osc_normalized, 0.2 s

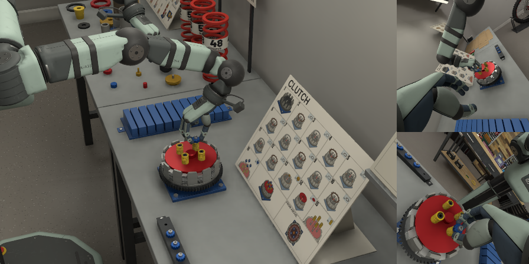R 519 -216 119, 0 -1 -100, -100 10 0, 14, tips 12 27 104, 20 54 105, 5 53 105, -8 36 47. L 458 31 251, -5 -26 -97, -51 84 -20, 29, tips 13 -18 105, 20 -60 105, 5 -60 106, -8 -34 55. Base. Camera 95 -1469 1054, 27 78 -57, 94 -33 -1

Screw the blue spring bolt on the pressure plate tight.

[0.003, -0.003, 0.009, 0.001, 0.002, -0.189, 0.97, -0.022, -0.061, 0.021, 0.009, 0.038, 0.011, 0.000, 0.042, 0.016, 0.000, 0.000, 0.000, -0.001, -0.003, 0.000, 0.000, 0.000, 0.000, 0.28, 0.000, 0.000, 0.000, 0.000, 0.000, 0.000, 0.000, 0.000, 0.000, 0.000, 0.000, 0.000, 0.000, 0.000, 0.000]
